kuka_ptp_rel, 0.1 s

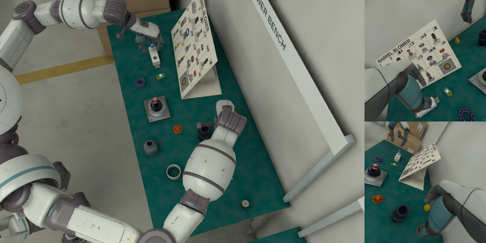R joints -41 115 84 90 107 -60 -20, 813 -380 157, 0 -1 -100, 73 68 0, 73, tips 21 11 153, 30 104 155, 5 105 155. L joints 119 43 -69 101 71 -74 28, 822 100 164, -1 0 -100, -88 48 0, 23, tips 21 -28 153, 22 -88 155, 9 -54 93. Torso joints 282. Base. Camera 330 -762 1340, 28 36 -89, 78 -63 -2

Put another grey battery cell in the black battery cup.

R: GRIP(73.1)
L: PTP_REL {A1 -0.37, A2 0.67, A3 0.05, A4 -2.13, A5 0.60, A6 0.97, A7 -2.14}
L: GRIP(23.3)
